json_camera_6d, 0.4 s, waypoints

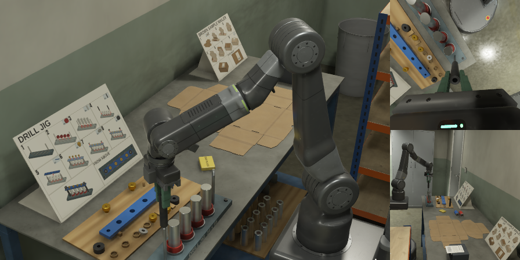R -84 182 1441, 0 85 53, 52 45 -72, 22. Base. Camera 1147, 0 -85 -53
{"arm": {"position": [-0.084, 0.182, 1.441], "rotation": [0.853, -0.274, 0.445, 0.522, 0.451, -0.724], "gripper": 0.022}, "base": [0.000, 0.000, 0.000]}

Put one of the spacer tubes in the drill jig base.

{"arm": {"position": [-0.084, 0.228, 1.469], "rotation": [0.853, -0.274, 0.445, 0.522, 0.451, -0.724], "gripper": 0.009}, "base": [0.000, 0.000, 0.000]}
